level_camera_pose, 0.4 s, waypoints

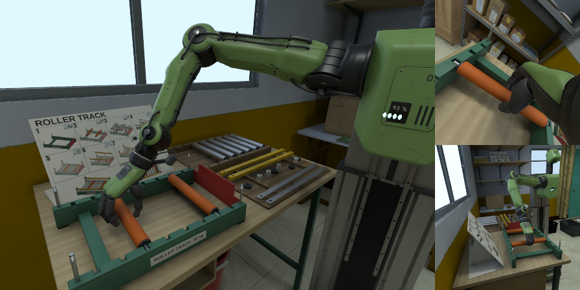R -225 385 491, 0 100 0, -75 0 -66, 38, tips 15 19 125, 20 72 125, 4 72 126, -13 71 121. Base. Camera 445, 1 34 94, 100 -4 0
R444596373500600500425500434038t500500500i500500500m500500500r500500500 B500500500

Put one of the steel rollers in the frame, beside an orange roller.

R444594373500600500425500434036t499502500i501500500m500501500r500501500
